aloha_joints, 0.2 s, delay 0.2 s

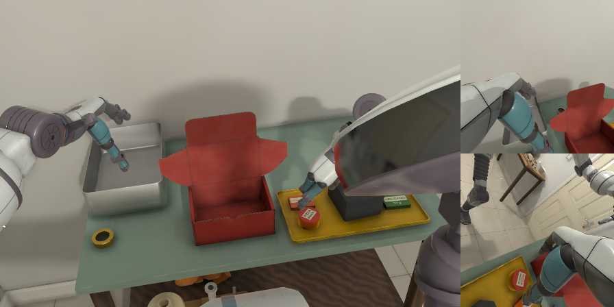R joints 80 39 -53 98 95 -78 -79, 701 -71 133, 27 16 -95, -50 86 0, 63, tips 22 -1 155, 22 110 154, 9 54 93. L joints 96 79 -64 108 82 -38 37, 761 379 339, 26 -44 -86, -96 -1 -28, 119, tips 21 14 152, 30 -130 154, 6 -130 154. Torso joints 445. Base. Camera -79 212 883, 80 -7 -60, -14 -99 -7
[1.680, 1.374, -1.121, 1.892, 1.427, -0.661, 0.648, 1.00, 0.021, 0.014, 0.152, 0.030, -0.130, 0.154, 0.006, -0.130, 0.154, 1.405, 0.676, -0.925, 1.713, 1.657, -1.363, -1.376, 0.53, 0.022, -0.001, 0.155, 0.022, 0.110, 0.154, 0.009, 0.054, 0.093, 0.445, 0.000, 0.000, 0.000]

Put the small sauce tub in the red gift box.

[1.681, 1.375, -1.120, 1.893, 1.428, -0.662, 0.648, 1.00, 0.021, 0.013, 0.152, 0.030, -0.130, 0.154, 0.006, -0.130, 0.154, 1.372, 0.660, -0.951, 1.668, 1.629, -1.321, -1.430, 0.42, 0.022, 0.010, 0.154, 0.022, 0.104, 0.154, 0.009, 0.054, 0.093, 0.444, 0.000, 0.000, 0.000]
